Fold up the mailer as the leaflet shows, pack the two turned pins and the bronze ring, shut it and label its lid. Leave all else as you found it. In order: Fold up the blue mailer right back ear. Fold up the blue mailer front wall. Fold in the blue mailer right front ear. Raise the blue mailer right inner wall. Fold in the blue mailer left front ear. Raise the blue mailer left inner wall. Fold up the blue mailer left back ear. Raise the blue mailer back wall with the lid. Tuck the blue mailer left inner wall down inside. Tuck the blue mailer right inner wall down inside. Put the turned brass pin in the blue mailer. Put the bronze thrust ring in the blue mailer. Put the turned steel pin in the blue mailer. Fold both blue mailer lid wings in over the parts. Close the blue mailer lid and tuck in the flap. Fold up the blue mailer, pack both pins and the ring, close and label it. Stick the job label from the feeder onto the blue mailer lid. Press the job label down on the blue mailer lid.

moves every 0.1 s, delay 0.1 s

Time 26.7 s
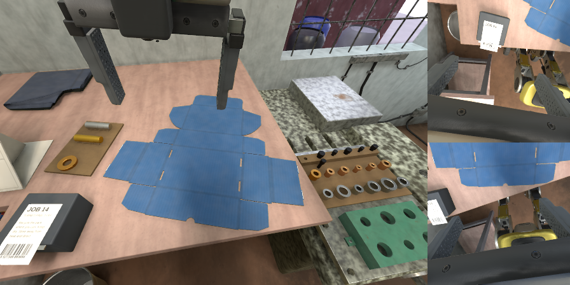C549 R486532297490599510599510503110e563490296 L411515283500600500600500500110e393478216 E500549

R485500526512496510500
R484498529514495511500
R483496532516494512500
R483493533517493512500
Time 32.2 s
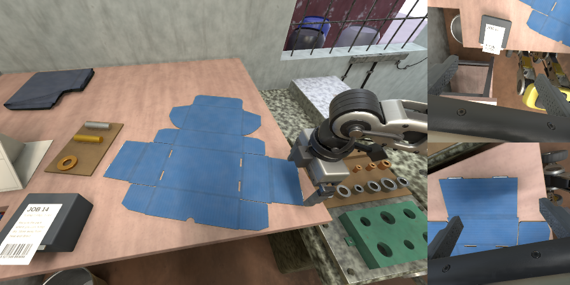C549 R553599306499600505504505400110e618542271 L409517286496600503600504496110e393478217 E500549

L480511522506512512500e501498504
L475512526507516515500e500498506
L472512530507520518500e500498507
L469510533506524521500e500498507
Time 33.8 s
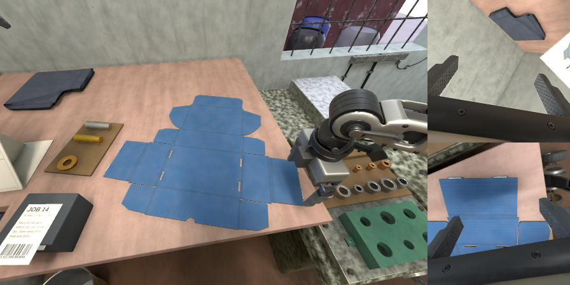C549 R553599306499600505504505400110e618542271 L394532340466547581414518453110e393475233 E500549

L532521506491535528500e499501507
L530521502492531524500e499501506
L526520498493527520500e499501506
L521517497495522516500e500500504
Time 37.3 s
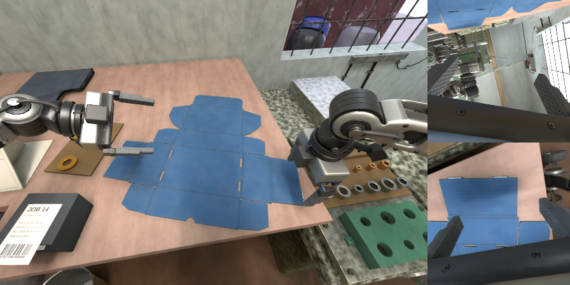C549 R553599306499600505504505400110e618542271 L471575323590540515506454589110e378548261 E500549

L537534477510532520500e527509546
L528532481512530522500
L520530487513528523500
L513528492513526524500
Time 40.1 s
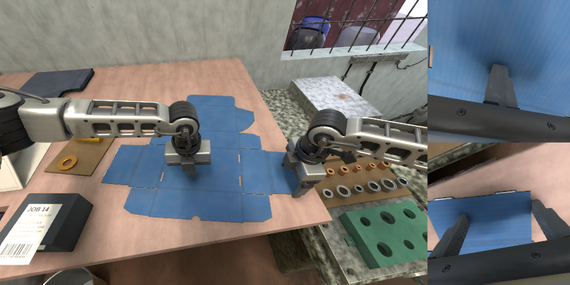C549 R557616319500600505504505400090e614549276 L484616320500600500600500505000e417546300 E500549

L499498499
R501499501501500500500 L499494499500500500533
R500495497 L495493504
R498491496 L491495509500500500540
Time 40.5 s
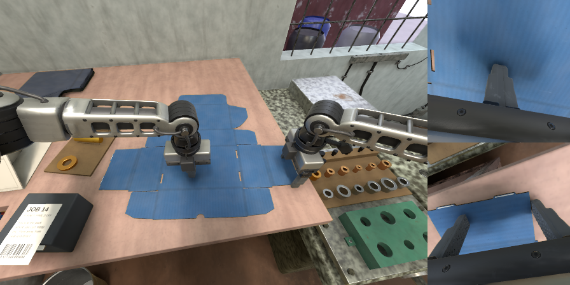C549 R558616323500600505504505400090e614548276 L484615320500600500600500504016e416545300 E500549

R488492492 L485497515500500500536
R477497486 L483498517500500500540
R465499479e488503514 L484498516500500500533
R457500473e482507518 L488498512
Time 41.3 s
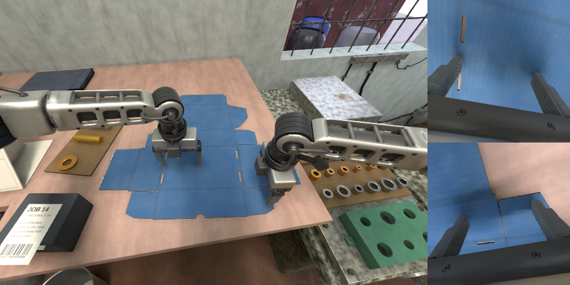C549 R531613306500600506504506400090e599555288 L475614328500600500600500504100e411543298 E500549

R461499476
R470499481
R484500490
hold
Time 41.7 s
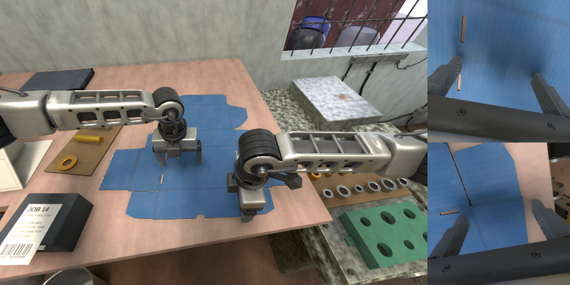C549 R516612297500600506504505400090e588559293 L475614328500600500600500504100e411543298 E500549

hold
hold
R499503502500501500500 L499506501
R498507504 L499511501
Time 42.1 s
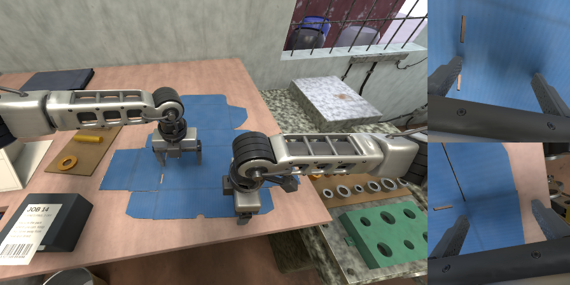C549 R516613297500600505504505400090e588559293 L475614328500600500600500504100e411543298 E500549

R499511504 L499516499
R500512502 L498516497
R500509500 L498515497
L498516497
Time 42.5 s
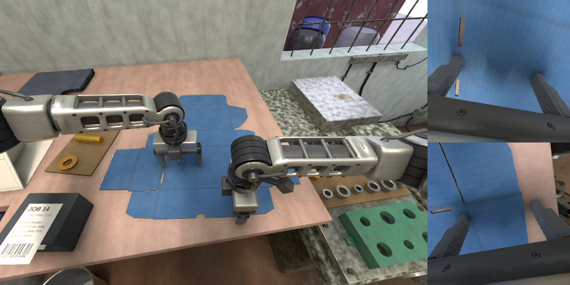C549 R516617299500600506503506400090e587561293 L475617329500600501600500504100e412545298 E500549

hold
hold
R499502507 L498516496499501500500
R499502513 L498516495499502500500
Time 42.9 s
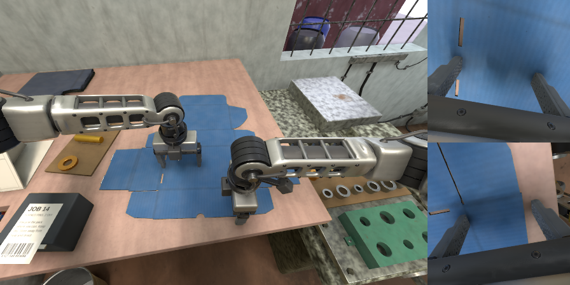C549 R516617299500600505504505400090e587561293 L475617329500600501600500504100e412545298 E500549

R499501514 L498516494498503500500
R500500511 L498516493498504500500
R500499507
R500497506
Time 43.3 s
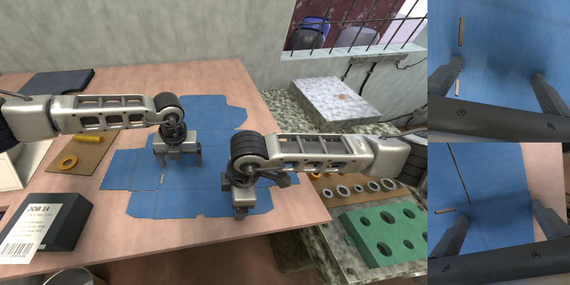C549 R515617301500600504504504400091e587560294 L475616329500600501600500504100e411545298 E500549

R500495506
R500493507
R500492507
R500490508
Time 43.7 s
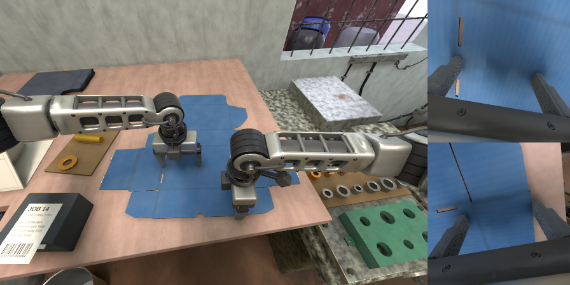C549 R515615301500600504504504400091e587559294 L475617329500600502600500503100e411545298 E500549

R499489509
R499489510 L498516494498502500500
R499488511
R499488512
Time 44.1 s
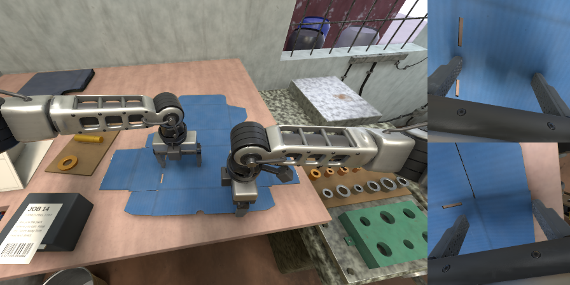C549 R515611303500600504504504400090e587557295 L475616329500600502600500503100e411545298 E500549

R499489509 L498516495498501500500
R499487510 L498516496
R499487513
R499487516 L498516497499500500500
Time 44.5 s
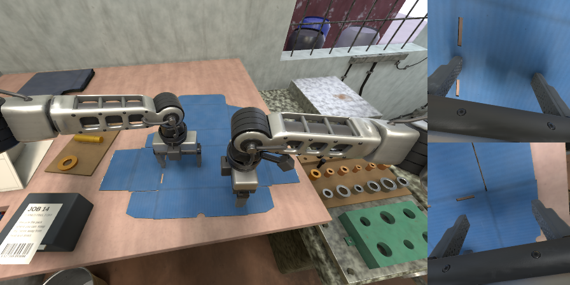C549 R515606307500600506503506400090e586554297 L475617329500600501600500503100e411545298 E500549

R499488521
R499490523500500500480
R500496521
R499501518500500500462
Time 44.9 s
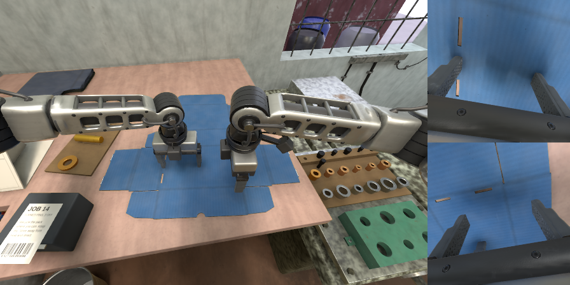C549 R515601315500600506503506400073e585551298 L475617329500600501600500503100e411545298 E500549

R499505516
R499506515500500500485
R499509512
R500510509500500500495
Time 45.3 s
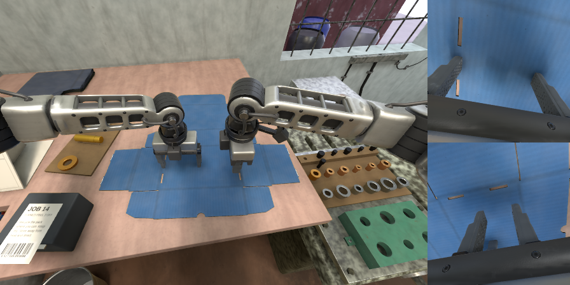C549 R515603321500600506503506400035e584551299 L475617329500600501600500503100e411545298 E500549

R500509506 L498516498499499500500
R500506503
R503499496
R509494488
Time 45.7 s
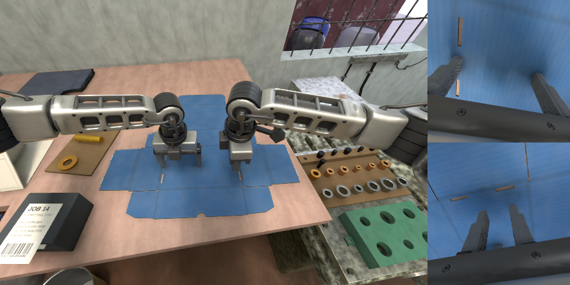C549 R515605323500600506503506400030e584552299 L475617329500600501600500503100e412545298 E500549

R518498479
R526508474
R532517480
R533522491498499500500
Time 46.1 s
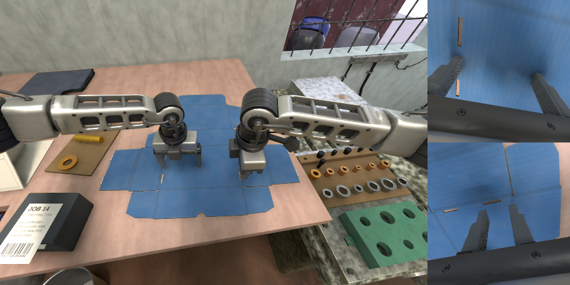C549 R523606314500600506503506400030e595553292 L475617329500600501600500503100e411545298 E500549

R527521502496496500500
R518518509494492500500
R506512515496487499500
R497507518498483499500
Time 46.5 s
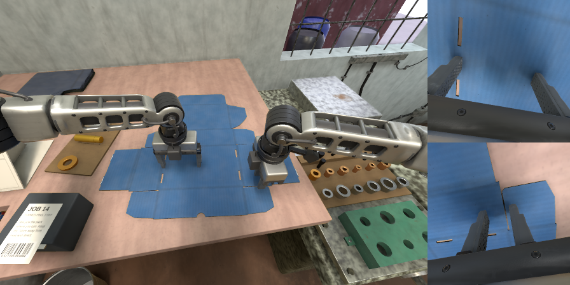C549 R534614314500600501512501401030e600554288 L475617329500600501600500503100e411545298 E500549

R491503519500482500500
R489502519500481500500
R486501517500481500500
R483500514500481500500
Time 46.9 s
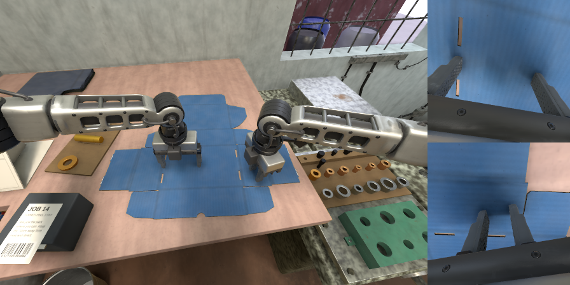C549 R530615322500600500538500408030e594553293 L475617329500600501600500503100e411545298 E500549

R481500511500481500500
R481501509500481500500
R481501506500482500500
R480501504500482500500
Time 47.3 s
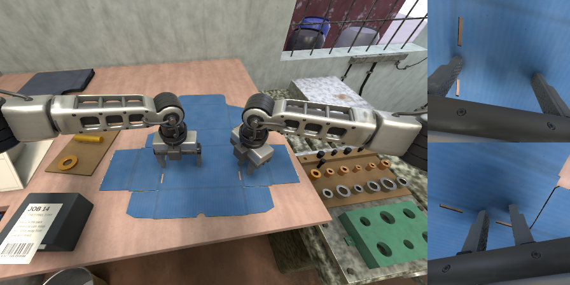C549 R522615326500600500562500422030e587552297 L475617329500600501600500503100e412545298 E500549

R480501501500481500500
R482501498500482501500
R486501497500485502500
R489501497500489503500
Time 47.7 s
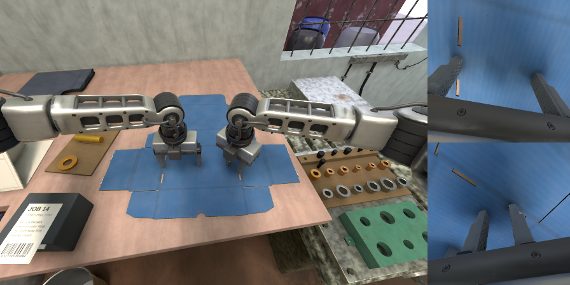C549 R514615325499600501581501441030e581552300 L475617329500600501600500503100e412545298 E500549

R491501497500491504500
R491501497500491504500
R492500496500491504500
R492500495500491504500
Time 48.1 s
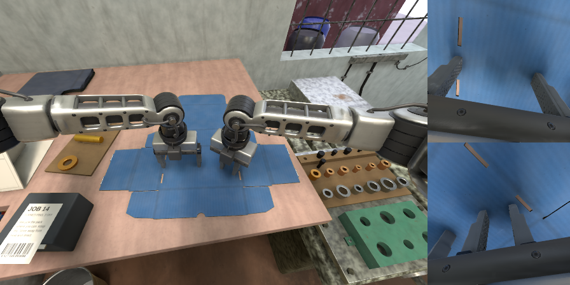C549 R510615323494600501588506453030e581553299 L475617329500600501600500503100e411545298 E500549

R492501495500491504500
R492501494500490504500
R491500491501487505500
R490500488502483506500
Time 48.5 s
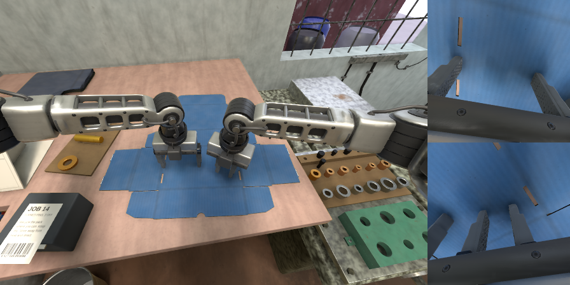C549 R507615320488599500594512467030e582554299 L475617329500600501600500503100e412545298 E500549

R492500486503482506500
R495500489502485506500
R505500504501491504500
R515501521500496501505
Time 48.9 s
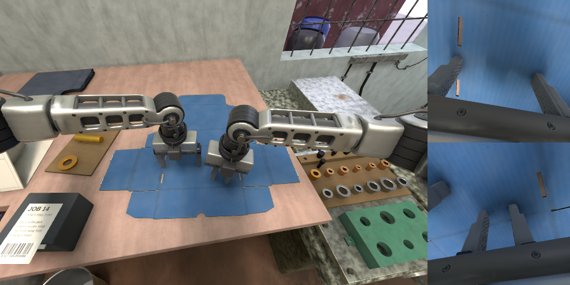C549 R504614315479598500597521490030e586554297 L475617329500600501600500503100e412545298 E500549

R523501536500499499500
R527500546500499497519
R525500552500497495500
R522500553501496494518
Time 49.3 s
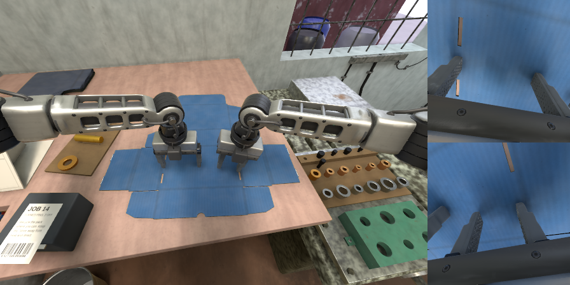C549 R514614331482598500598518493053e586551298 L475617329500600501600500503100e411545298 E500549

R523500552501495494500
R525500550501495494519
R523500543501495494500
R518501533501496494500
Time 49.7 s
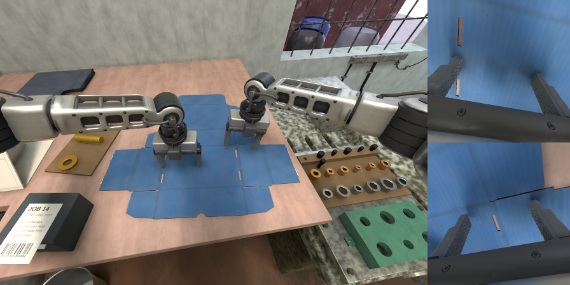C549 R524614352490599499599510500090e579548302 L475617329500600501600500503100e411545298 E500549

R510507519501497496500
R503512507
R500511501
hold
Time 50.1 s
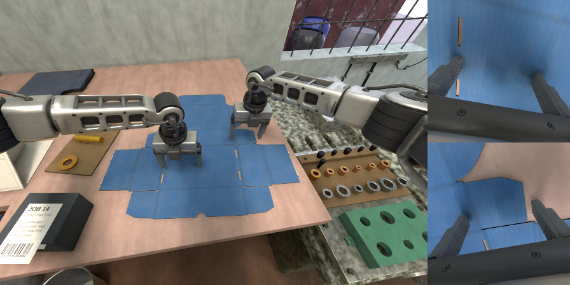C549 R528616358494600500600506504090e575548303 L475617329500600501600500503100e412545298 E500549

hold
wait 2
R500503502
R499504503
hold
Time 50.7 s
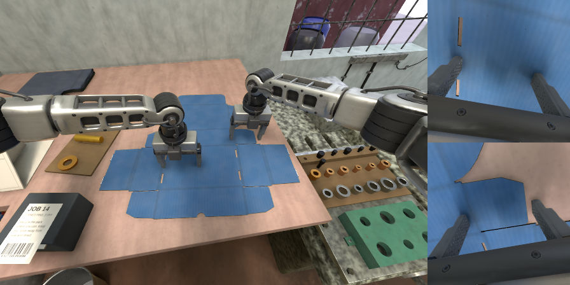C549 R528617358495600500600505504090e575548303 L475617329500600501600500503100e412545299 E500549

hold
R493503503
R488503504500499501500
R487503504500498501500
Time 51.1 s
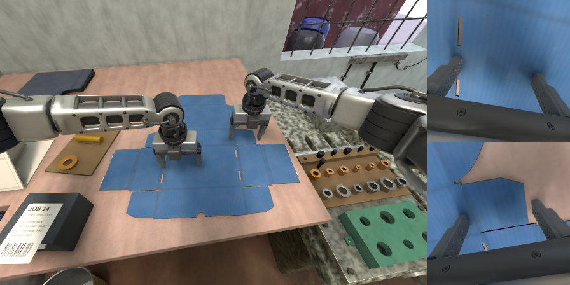C549 R527617359495600500600505503091e572548304 L475617329500600501600500503100e411545299 E500549

R491502503
R492500502
R492498501
R492495501
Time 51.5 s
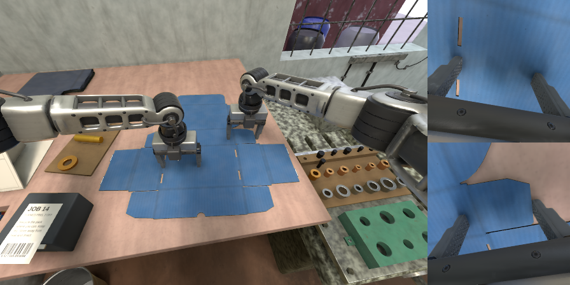C549 R526617359497600500600503504091e571548304 L474617329500600501600500503100e411545298 E500549

R491493501
R490491501
R489489500
R487487500
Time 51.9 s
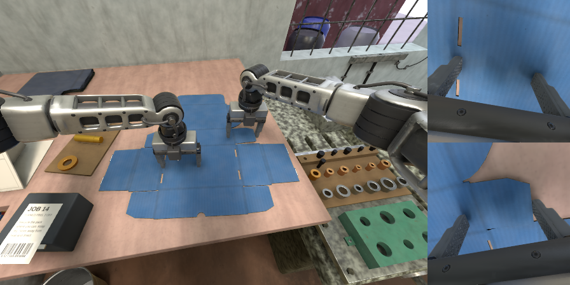C549 R525613359497600500600503504092e571546304 L474617329500600501600500504100e411545298 E500549

R484485500
R480484499
R476484499
R469486498
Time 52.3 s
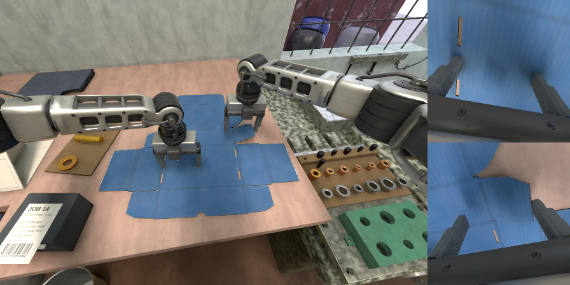C549 R522606359497600501600503504092e569543306 L474617329500600501600500504100e411545298 E500549

R464489498500500503478
R464495498
R467505498499499505470
R475515499498499505500
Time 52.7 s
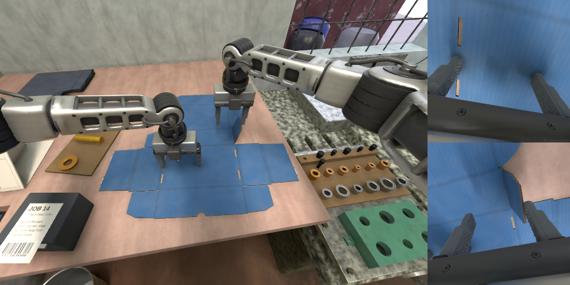C549 R510598359498600501600502504055e561540308 L475617329500600501600500504100e412545299 E500549

R480520500499500505482
R487526500499500508500
R491525501499500511500
R493521501499500511500
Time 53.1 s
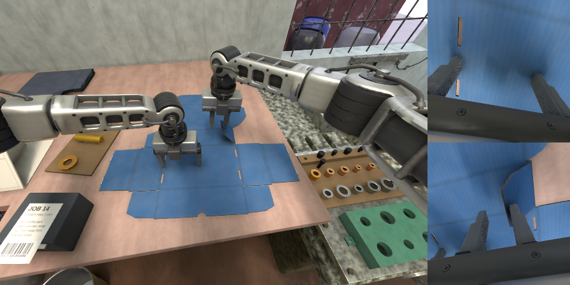C549 R503606358489599500599511505032e559545306 L475616329500600501600500504100e412545298 E500549

R493519502500500508500
R495516501500500505500
R497511501500500502497
R502502500
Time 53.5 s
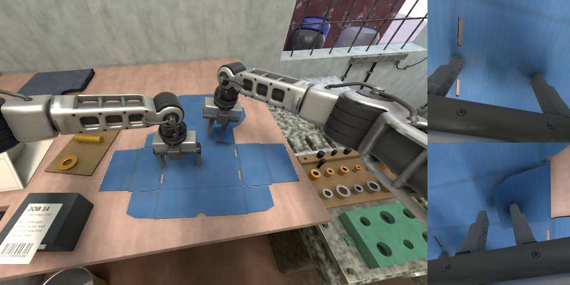C549 R501612358479598499598521505030e560549305 L475617329500600501600500504100e411545298 E500549

R507495499
R513490496
R517488493499501500500
R518488489499507499500
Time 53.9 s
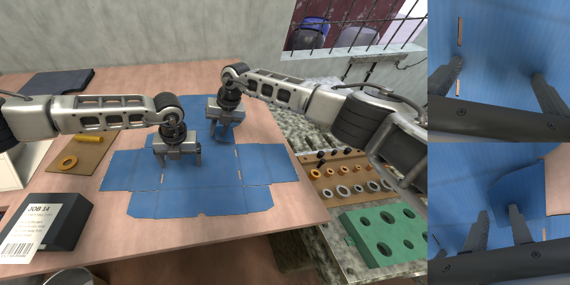C549 R504609356479598500598521505029e567548305 L475617329500600501600500504100e411545298 E500549

R516491487499514499500
R514495484498518498500
R514498481498518498500
R512501480498518499500
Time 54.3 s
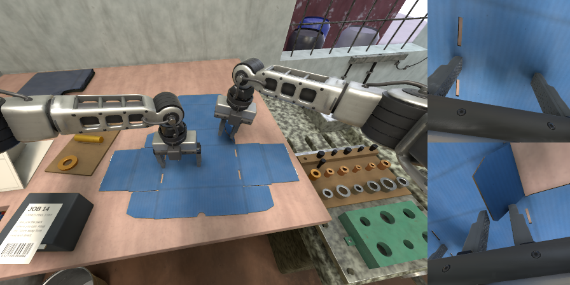C549 R511605349481598503597519484029e578546302 L475617329500600501600500504100e411545298 E500549

R511503479498519499510
R510503479497519498500
R511502479498519498515
R510502479498519499500
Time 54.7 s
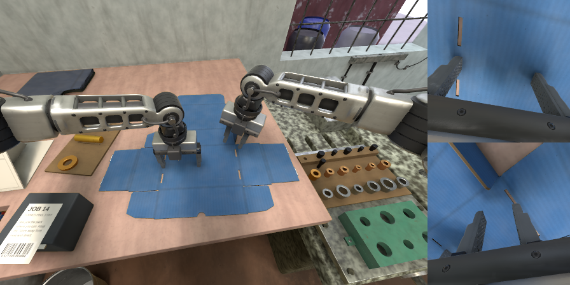C549 R516606340484599505589516458046e587547299 L475617329500600501600500504100e411545298 E500549

R509503478498519499508
R506504478498519498500
R504505477498519498508
R503505477498519498500
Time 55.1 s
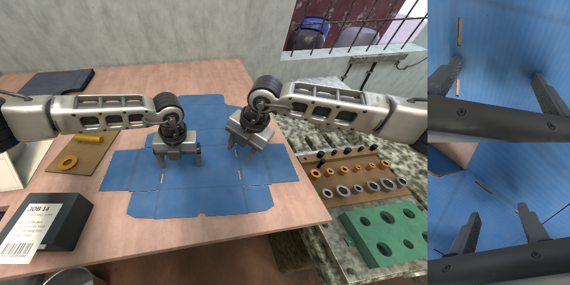C549 R519607330488599507574514435062e592548296 L475617329500600501600500504100e411545298 E500549

R501505477498519499508
R499505477498519499500
R498506477498519498508
R497506477498519498500
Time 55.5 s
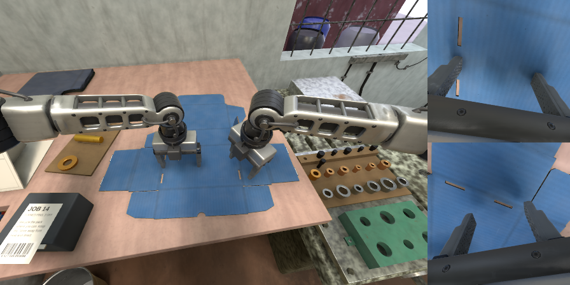C549 R520608319492599508554511416078e593550295 L475617329500600501600500504100e411545298 E500549

R497506477498519498507
R497507477498519499500
R496507478498519499505
R495509478498519498500
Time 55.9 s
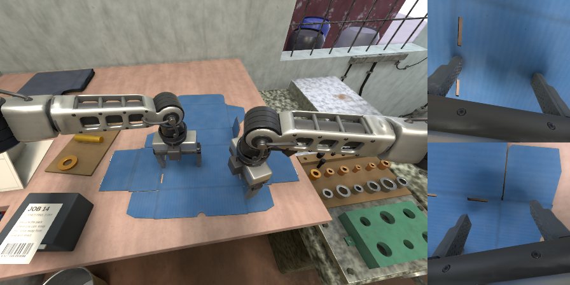C549 R519611309496600507528508404090e591554294 L475617329500600501600500504100e411545298 E500549

R494509479498518498500
R493509483499513499500
R495508488499508500500
R497510494499504500500
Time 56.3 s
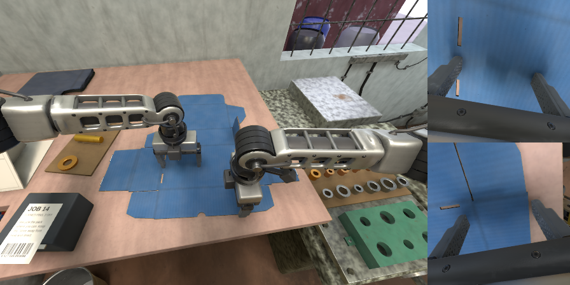C549 R516614301500600506507506400090e588559294 L475617329500600501600500504100e411545298 E500549

R499511499
R499509501
hold
hold
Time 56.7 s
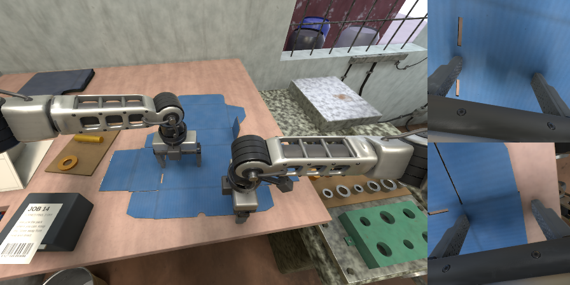C549 R516617299500600505504505400090e588560294 L475617329500600501600500504100e411545298 E500549

R500504505500499500500 L499519497499500501500
R500504509 L498522496499500502500
R500503513501499500500 L498523495498501502500
R500503516 L498523494498502502500
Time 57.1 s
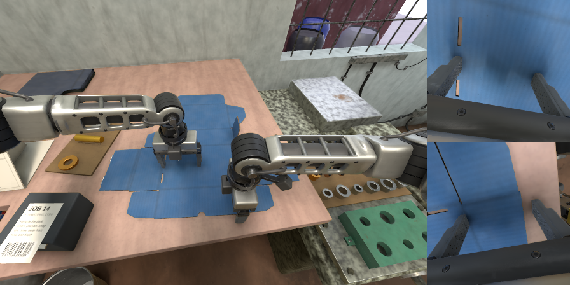C549 R516617301500600503505503400091e588560294 L475617330500600502600500504100e412545299 E500549

R500502513 L498523493498503502500
R500501511 L498523492
R500500509 L498523492498504502500
R500498508
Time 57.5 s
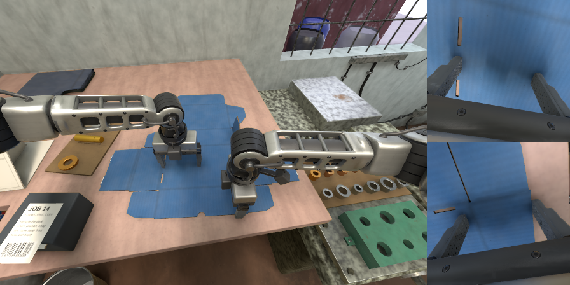C549 R515617303500600503506503400091e587559294 L475617329500600502600500504100e411545299 E500549

R500496508
R500494509
R500493510
R500491511
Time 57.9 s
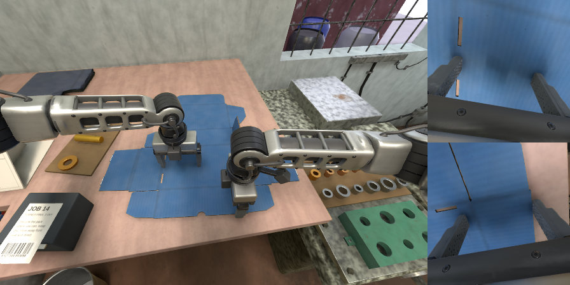C549 R515615303500600503506503400092e587558295 L475617329500600502600500504100e411545299 E500549

R500490512
R500490513
R500489514
R500488515 L498523492497503502500
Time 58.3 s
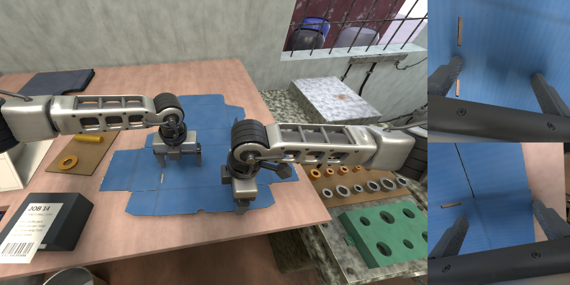C549 R515612304500600503506503400092e587557296 L475617329500600502600500504099e411545299 E500549

R499487517 L498523493
R499487519
R499488516 L498523493497502502500
R499487515501500500500 L498523494
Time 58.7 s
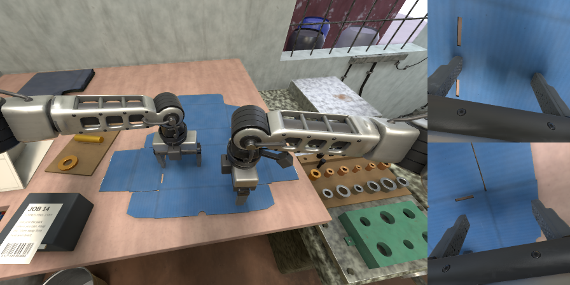C549 R515606309500600505506505400090e587553297 L475617329500600502600500504099e412545298 E500549

R499492510
hold
hold
hold
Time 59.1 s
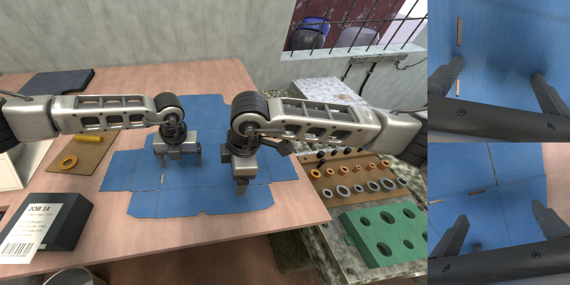C549 R515603312500600506506506400090e586552298 L475617329500600501600500504099e412545299 E500549

hold
hold
R501501503
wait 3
R501509483502499500500 L498523494498501502500
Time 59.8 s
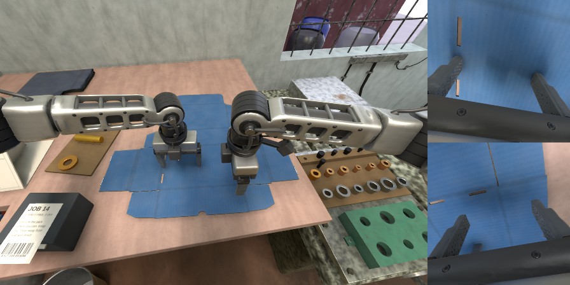C549 R515603312500600506506506400090e586552298 L475617329500600501600500504099e412545299 E500549

R503517467504499500500
R503524469503499500500
R501526484502500500500
R500523495
